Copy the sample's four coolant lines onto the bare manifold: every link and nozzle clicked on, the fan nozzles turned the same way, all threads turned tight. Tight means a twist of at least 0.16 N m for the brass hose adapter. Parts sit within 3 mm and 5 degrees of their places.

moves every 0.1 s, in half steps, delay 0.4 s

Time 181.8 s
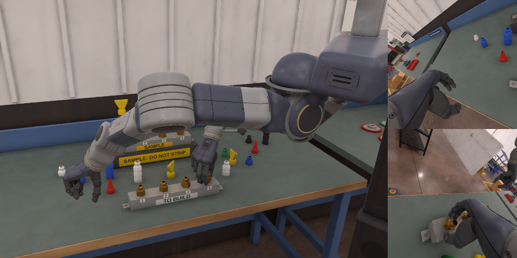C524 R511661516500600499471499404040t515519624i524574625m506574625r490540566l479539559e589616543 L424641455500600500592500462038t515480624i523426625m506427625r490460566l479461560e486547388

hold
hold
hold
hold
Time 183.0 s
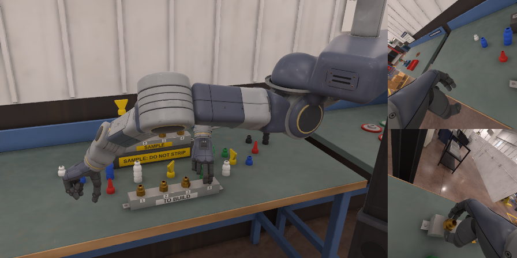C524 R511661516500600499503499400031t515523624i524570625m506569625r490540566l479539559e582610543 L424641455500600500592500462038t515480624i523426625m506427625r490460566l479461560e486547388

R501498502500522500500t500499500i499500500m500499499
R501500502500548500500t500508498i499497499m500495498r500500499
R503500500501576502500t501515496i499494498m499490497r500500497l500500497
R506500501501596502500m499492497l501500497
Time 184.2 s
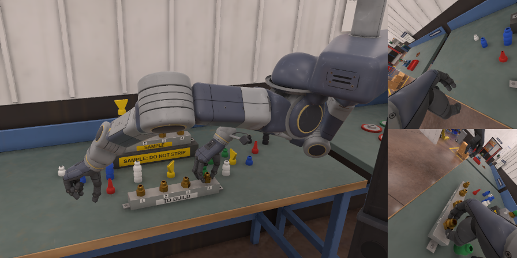C524 R511661516499600500403499477020t514528624i523565625m506563624r490540561l479540555e611632526 L424641455500600500592500462038t515480624i523426625m506427625r490460566l479461560e486547388

R502498499502606499500
R500498500502608499500t505518494r500501499l500501499
R500498500503608500500
R500496500503606500500
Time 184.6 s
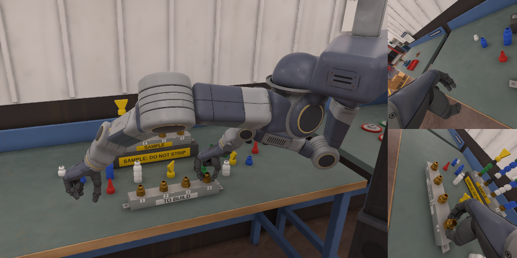C524 R511661516499600500415499552020t514528624i523564625m506563624r490541558l478541552e609634516 L425641455500600500592500462038t515480624i523426625m506427625r490460566l479461560e486547388

R500496500503590500500i499492498r499501499
R500496500503568500500
R500496500500540500500
hold
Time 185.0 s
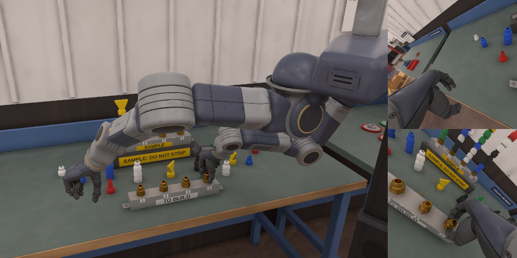C524 R512661516500600501479499598020t514527624i523564625m506562624r490542557l478542551e590629514 L425641455500600500592500462038t515480624i523426625m506427625r490460566l479461560e486547388

hold
Rt504516496m500494498
Rt502507499i499497499m500498499
R500496503500498500500t500499500i500501500m500501500
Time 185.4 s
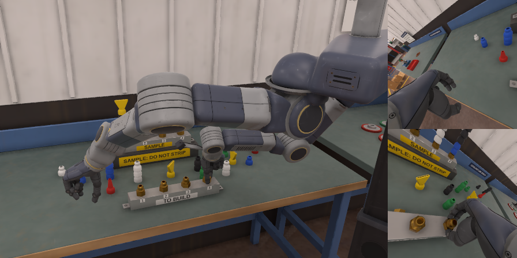C524 R512661516500600502512498599020t514528623i524564625m506562624r490542556l478542551e582625511 L424641455500600500592500462038t515480624i523426625m506427625r490460566l479461560e486547388

R500496503500496500500t500498500i500502500m500502500
R500498500500492500500t500498500i500504500m500503500
R502498499500482500500t501497500i500505500m500504500
R503498500500458500500t501494500i500507500m500510500r500500503l501498502
R503498500500432500500t501494500i500506500m501510500r500499504l500499503
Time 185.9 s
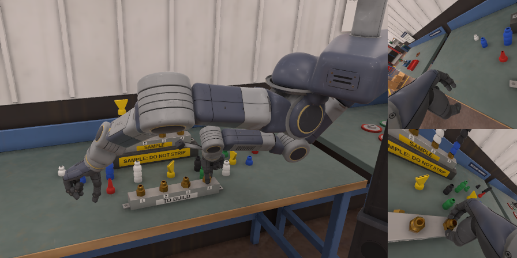C524 R512661516500600501512499599023t513525624i523565625m506563625r490542556l478542551e582625511 L424641455500600500592500462038t515480624i523426625m506427625r490460566l479461560e486547388

R503500500500408500500t501497500m501507500r501497504l501498506
R504500499500394500500m501502500r500499505
R503500498500392500500l500500503e586526511
R502500499500394500500r500500504l500500502
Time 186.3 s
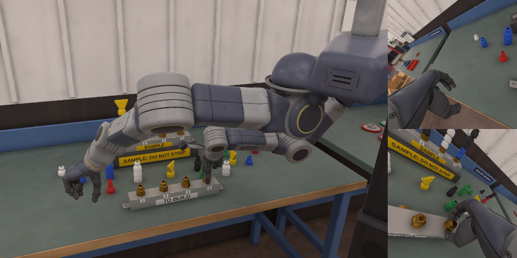C524 R511661516500600501488499599034t514521624i524571625m506570625r490542558l478541552e589629514 L424641455501600500592500462038t515480624i523426625m506427625r490460566l479461560e486547388

R502500499500398500500r500500502l500500502
R502498499501400502500m500500501r500500502
R503498500500400503500r500500502e510492535
R503500500498398501500
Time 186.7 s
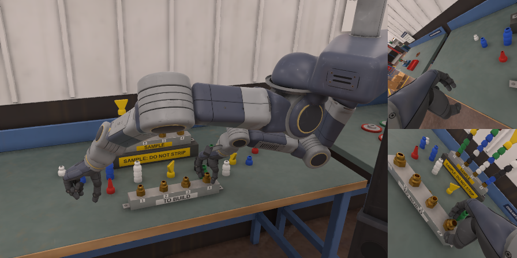C524 R511661516500600501421499562040t515519624i523574625m507575625r490541563l478540557e608634516 L425641455500600500592500462038t515480624i523426625m506427625r490460566l479461560e486547388

R504502502499396498500
R503502500499390498500
R503500500499386498500
R504498499499386498500
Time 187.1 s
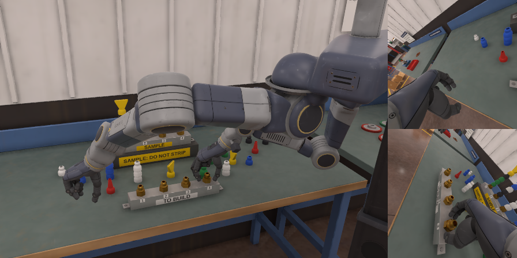C524 R511661516498600500401498490040t515519624i523574625m507575626r490540566l478539559e611633522 L424641455500600501592500462038t515480624i523426625m506427625r490460566l479461560e486547388

R504496499499390498500
R503496500497404500500
R503496500498428501500
R504496499500464500500
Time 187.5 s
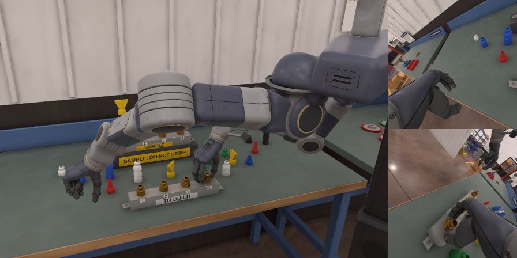C524 R511661516499600500441499419040t515519624i523574625m507575626r490540566l478540559e597622538 L424641455500600500592500462038t515480624i523426625m506427625r490460566l479461560e486547388

R504496499500490500500
hold
hold
R503500500
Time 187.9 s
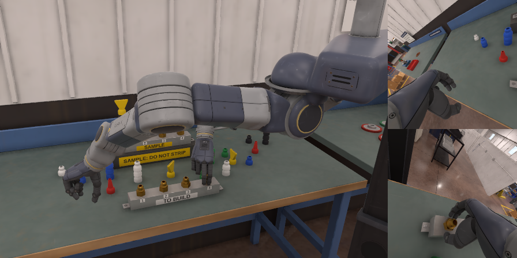C524 R511661516500600498500498400040t515519624i523574625m507575626r490540566l478540559e583612541 L424641455500600500592500462038t515480624i523426625m506427625r490460566l479461560e486547388

hold
hold
R504500499500484500500t500502501i500499501m500497500
R504500499500470500500t500504501i500496501m500494500
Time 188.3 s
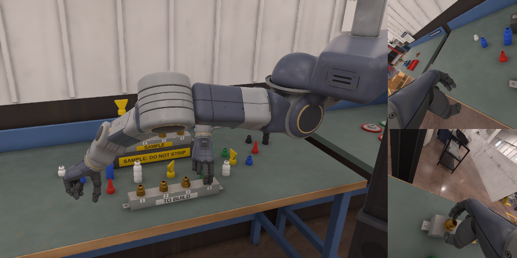C524 R511661516500600498501498400040t515519624i523574625m507575626r490540566l478540559e583612541 L424641455500600500592500462038t515480624i523426625m506427625r490460566l479461560e486547388

R503498500500478500500t500504500i500496500
R503498500500492500500t500505500i500494500m500494500
Rt500505500i500493500m500494500
Rm500494500
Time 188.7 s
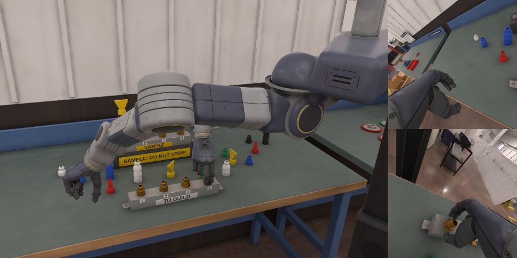C524 R511661516500600498513498401037t515520625i524573626m507572626r490540566l478540559e580610541 L424641455500600500592500462038t515480624i523426625m506427625r490460566l479461560e486547388

R503498500t500505500i500494500m500499500
R503498500500504500500t500504499i500496499m499497499
R503500500500524500500t501512497i499493498m499493497r500500498l501500499
R503500500500550500500t502520493i498490496m499489495r500500497l501500497
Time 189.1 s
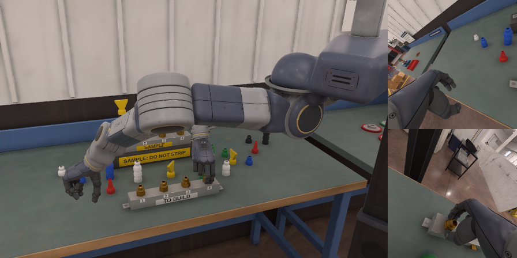C524 R511661516500600498516498401025t515525625i524566626m507566626r490540566l478540559e579609541 L424641455500600500592500462038t515480624i523426625m506427625r490460566l479461560e486547388

R504500502501580502500t503522493i498489496m500489495
R504500502501602502500t503519494i499490497m500489496r500500497e593564486
R503498500500610500500t503516496i499491498m500491497r500500497l501500498
R503498500500612500500t503518495i499490497m500489496l501500498
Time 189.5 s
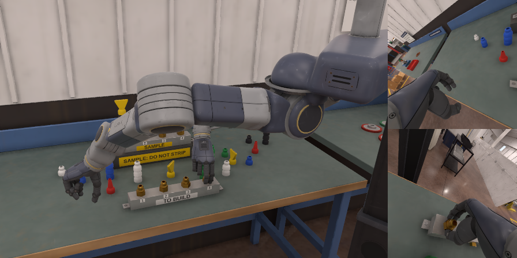C524 R511661516500600498497498400023t514527624i524564626m506565626r490540565l479540558e584613541 L424641455500600500592500462038t515480624i523426625m506427625r490460566l479461560e486547388

R503500500500612500500t504520494i498489497m499488496r500500497l500500498
R503500500501610502500t504522493i498488496r500500497l500500498
R503498500503606500500l500500498
R502498499500600500500m500490496r500501497l500501498e513518439
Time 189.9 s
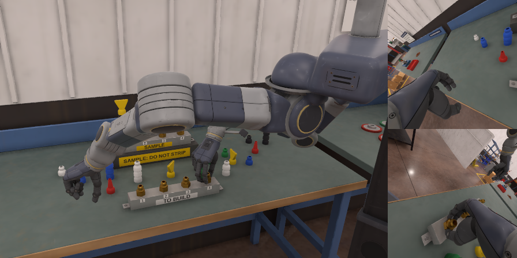C524 R511661516499600499426499433022t514528624i524564626m506565626r490540561l479540555e604627534 L424641455500600500592500462038t515480624i523426625m506427625r490460566l479461560e486547388

R502498499500598500500
R502498499503596500500
R502498499503600500500r500501499l500501499
R502498499502606499500
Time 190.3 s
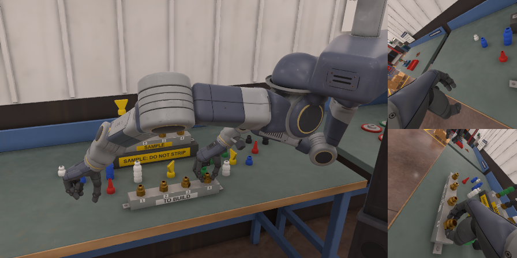C524 R511661516499600499400499508021t514528624i525564625m505563625r490540558l479540553e612634518 L424641455500600500592500462038t515480624i523426625m506427625r490460566l479461560e486547388

R502498499502610499500
R500498500502612499500r499501499
R500498500502602499500
R502496499502582499500
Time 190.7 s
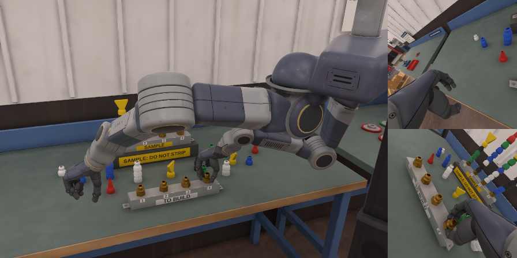C524 R511661516499600500434499575020t514528624i525564625m506563625r490541557l478541552e603633516 L425641455500600500592500462038t515480624i523426625m506427625r490460566l479461560e486547388

R503496500502554499500
R503496500502524499500t507522493r500501500
hold
hold
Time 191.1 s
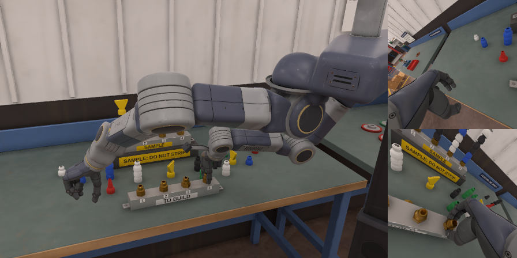C524 R511661516500600502502498600020t513527624i525563625m506563625r490542556l478541551e584626512 L424641455500600500592500462038t515480624i523426625m506427625r490460566l479461560e486547388

hold
Rt503513497i498494498m500495498
R500496500500498500500t500501500i500499500m500499500
Rt500499500i500501500m500501500
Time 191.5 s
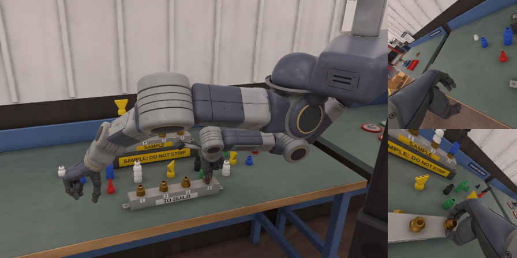C524 R512661516500600502513498599021t514527624i525563625m506563625r490543556l478541551e582625511 L424641455500600500592500462038t515480624i523426625m506427625r490460566l479461560e486547388

R500498500500496500500t500498500i500503500m500503500
R500498500502490499500t500497500i500504500m500504500
R502498499500482497500t501494500i500508500m500509500r500499502l500499501
R502500499499458498500t501493500i500508500m500509500
R503500500500430500500t501496500r500498506l501498505
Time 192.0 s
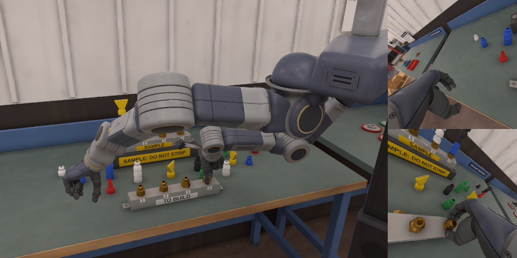C524 R512661516499600502512498599024t514525625i525565625m506564626r490543556l478541551e582625511 L424641455500600500592500462038t515480624i523426625m506427625r490460566l479461560e486547388

R506500501500408500500t501499500i499503500m501503500r500499504l501499504
R504500499500394500500e588530521
R503498498500392500500r500500502l500500502
R503498498500396500500t500501500r500500502
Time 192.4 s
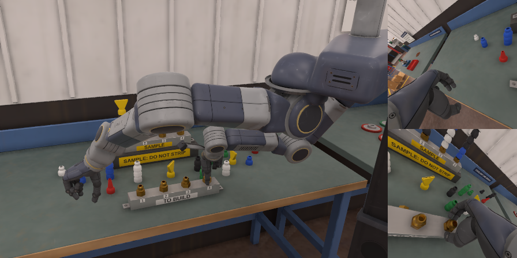C524 R511661516500600502488498599039t514519625i524573625m506573626r490542558l478541552e590629514 L424641455501600501592500462038t515480624i523426625m506427625r490460566l479461560e486547388

R502500499500398500500r500500502l500500502
R500500500500400500500r500500502
R501500502500400500500r500500502l500500502e507492534
R503500500500398500500r500500502
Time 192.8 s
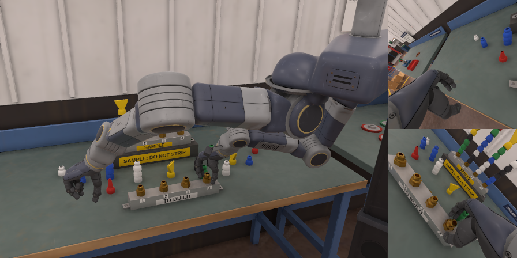C524 R511661516499600501421499561041t515519625i524574625m507575626r490541562l478539557e608634516 L425641455500600500592500462038t515480624i523426625m506427625r490460566l479461560e486547388

R504500502497396500500
R504500499497390500500l501500501
R503500500499386498500
R503500500499386498500
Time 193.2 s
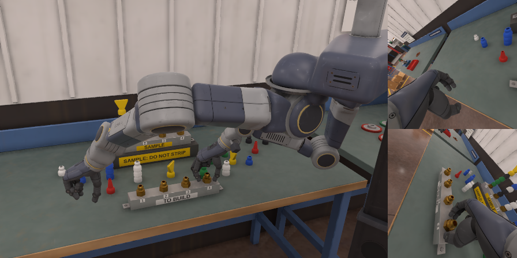C524 R511661516499600501401499490040t515519625i523574625m507575626r490541565l478539559e611633522 L424641455500600501592500462038t515480624i523426625m506427625r490460566l479461560e486547388

R504496499499390498500
R504496499499404498500
R503496500497428500500
R503496500498464501500
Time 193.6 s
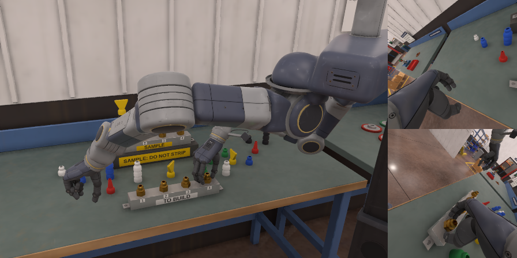C524 R511661516499600500441499419040t515519625i523574625m507575626r490541566l479539560e597623538 L424641455500600500592500462038t515480624i523426625m506427625r490460566l479461560e486547388

hold
R504498499
R504498499500500500500
hold
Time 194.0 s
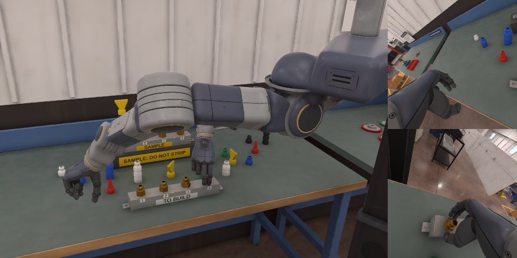C524 R511661516500600498500498400040t515519625i523574625m507575626r490541566l479539560e583613541 L424641455500600500592500462038t515480624i523426625m506427625r490460566l479461560e486547388

hold
Rt500506500i500495500m500494500
R503500500500498500500
Ri500495500m500494500
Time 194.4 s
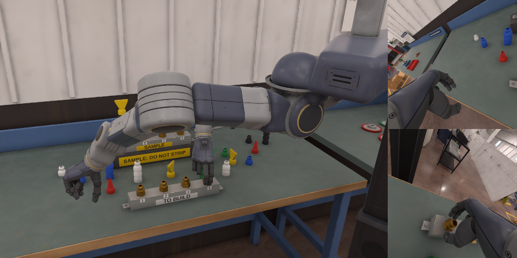C524 R511661516500600498501498400040t515519625i523574625m507575626r490541566l479539560e583613541 L424641455500600500592500462038t515480624i523426625m506427625r490460566l479461560e486547388

Rt500505500i500495500m500494500
Rt500504500i500495500m500494500
Rt500502500i500495500m500494500
Rt500499500i500497500m500499499
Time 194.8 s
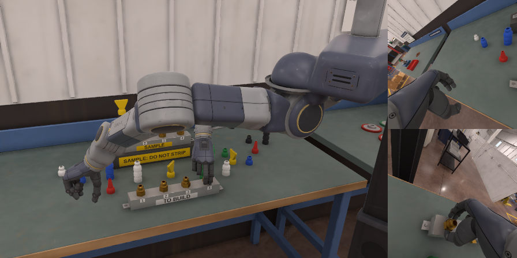C524 R511661516500600498502498400029t515525625i523570625m507569626r490541566l479539560e583612541 L424641455500600500592500462038t515480624i523426625m506427625r490460566l479461560e486547388

R503498500500504500500t501509498i500497499m499495498r500500499l500500499
R504500502500524500500t501518495i499494498m499492496r500500497l500500497
R504500502500548500500t502525492i499491497m499489495
R503500500501574502500t502522493r500500497e569546493
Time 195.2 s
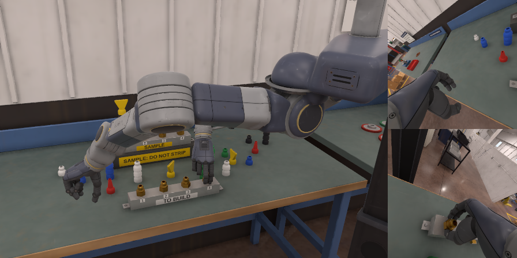C524 R511661516500600498502498400025t515525625i524566626m507566626r490541566l479539560e583612541 L424641455500600500592500462038t515480624i523426625m506427625r490460566l479461560e486547388

R503500500501596502500t502519494m500489496r500500497l501501498
R503498500500606500500t502516496i499493498m500490497l501501498
R503500500500608500500t503518495i498492498r500500497l501501498
R503500500500608500500t503520494i498491497m500488495r500500497l500500498
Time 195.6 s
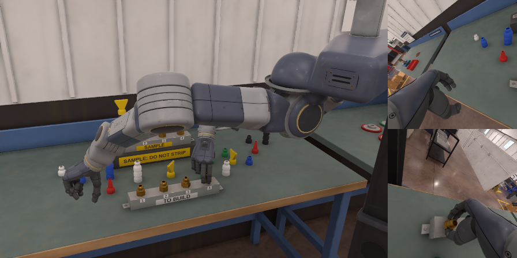C524 R511661516500600499468499405022t515528624i524565625m506566625r490541563l479539557e592619540 L424641455500600500592500462038t515480624i523426625m506427625r490460566l479461560e486547388

R503500500500608500500t503521493i498490497l500500498
R503498500501606502500r500501497l500500498
R502498499503602500500l500501498e505516441
R501498502502602499500e483510448
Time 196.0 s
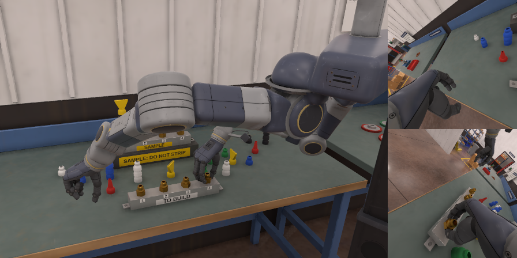C524 R511661516499600499409499458022t514528624i524565625m506566626r490541560l479540554e609631527 L424641455500600501592500462038t515480624i523426625m506427625r490460566l479461560e486547388

R503498500500604500500
R503498500500604500500t503522493r499501499l500501499
R501498502502606499500
R501498502502608499500
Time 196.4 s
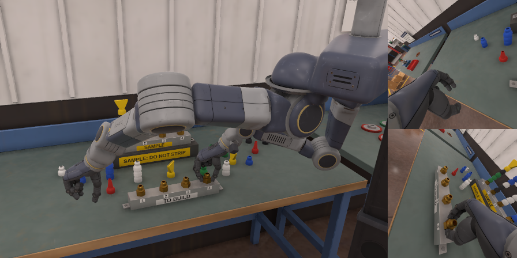C524 R511661516499600500407499535022t515528624i524565625m507566625r490542557l479541552e611635513 L424641455500600500592500462038t515480624i523426625m506427625r490460566l479461560e486547388

R501498502503608500500
R503498500503590500500
R503496500500568500500
R503496500499540498500
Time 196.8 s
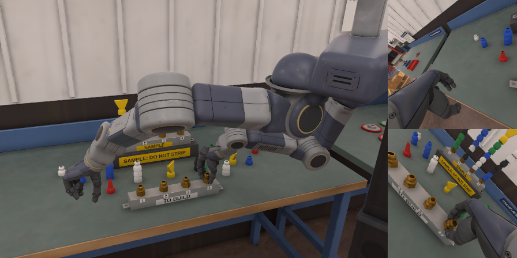C524 R511661516499600501461499592022t515528624i524565625m507565625r490542556l478542551e596632513 L424641455500600500592500462038t515480624i523426625m506427625r490460566l479461560e486547388

hold
R504496502500502500500t504517495i499493498m499490497r500501499
Rt504516496i499494498m499491497
Rt503513497i499495499m499493498
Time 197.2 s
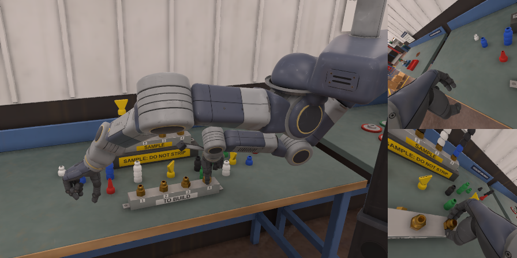C524 R511661516500600502512498599022t514528624i524565625m507565625r489542556l478542551e583626509 L424641455500600500592500462038t515480624i523426625m506427625r490460566l479461560e486547388

R501498502t501506499i499498500m500497499
R501498502500498500500t499500500i500501500m501501500r500499500
Rt499499500i500502500m501502500
R503498500500498500500t499498500i500503500m500503500
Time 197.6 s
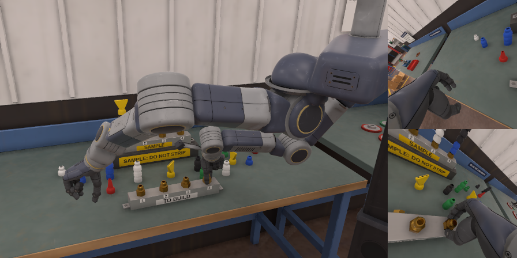C524 R512661516500600502513498599023t516527624i524565625m506565626r490543556l478542551e582626508 L424641455500600500592500462038t515480624i523426625m506427625r490460566l479461560e486547388

R503498500500494500500t500497500i500504500m500504500
R503500500500486500500t500493499i500507500m500507499r500498502l500498503
R503500500500464500500t501495500r500499506l500499503
R503500500500436500500m500504500r500499505l501498506
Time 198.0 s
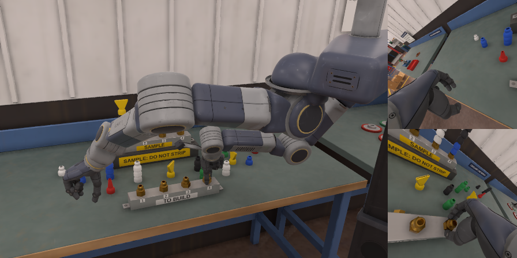C524 R511661516500600502512498599027t514524625i524567625m507567626r490542556l478542551e582626509 L424641455500600500592500462038t515480624i523426625m506427625r490460566l479461560e486547388

R504500499498412501500l500500504
R504500499498396501500r500500502l500500503
R504500499500392500500m499500500r500500502l500500502
R502500499500394500500
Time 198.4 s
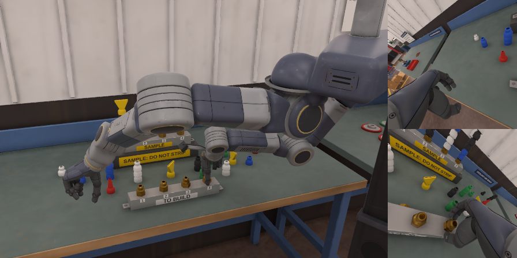C524 R511661517500600502483498599039t515519625i524573625m507574625r490541560l478541554e589629511 L424641455501600501592500462038t515480624i523426625m506427625r490460566l479461560e486547388

R502498499500396500500r500500502
R502498499500400500500r500500502l501500501
R500498500498400501500r500500502e507494537
R501500502498398501500r500500502l501499501
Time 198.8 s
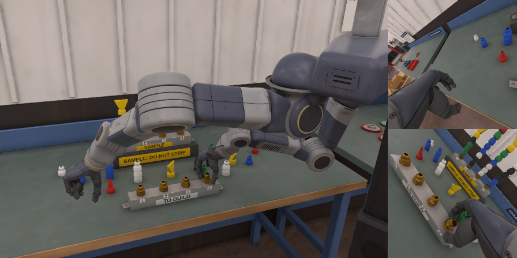C524 R511661516499600501418499557040t515519625i524574625m506574626r490541563l478540558e608635512 L425641455500600500592500462038t515480624i523426625m506427625r490460566l479461560e486547388

R505502504500396500500e472478568
R504500499500392500500
R503500500499388498500
R503498500499386498500
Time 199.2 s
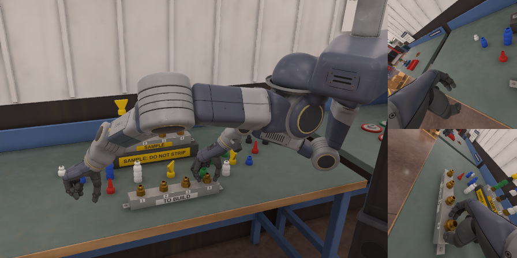C524 R511661516499600500401499484040t515519625i524574625m506574625r490540565l479540559e610634518 L424641455500600501592500462038t515480624i523426625m506427625r490460566l479461560e486547388

R503496500499388498500e409428562
R503496500497402500500
R503496500497422500500
R504498499500456500500
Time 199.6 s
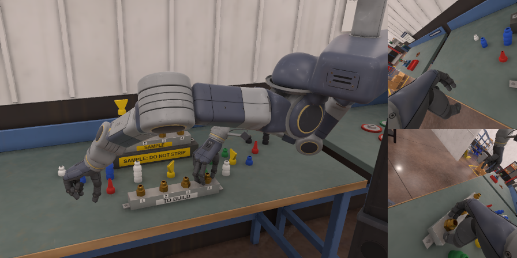C524 R511661516499600500446499416040t515519625i524574625m506574625r490540566l479539559e598625535 L424641455500600500592500462038t515480624i523426625m506427625r490460566l479461560e486547388

R504498499500486500500
hold
hold
hold
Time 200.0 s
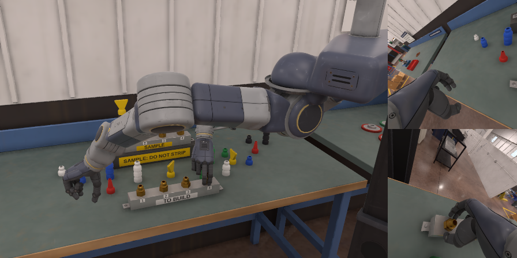C524 R511661516500600498501498400040t515519625i524574625m506574625r490540566l479539559e583613540 L424641455500600500592500462038t515480624i523426625m506427625r490460566l479461560e486547388

hold
hold
R503498500500502500500t500502500i500499500m500499500
R503498500500514500500t500506500i500495500m500495500
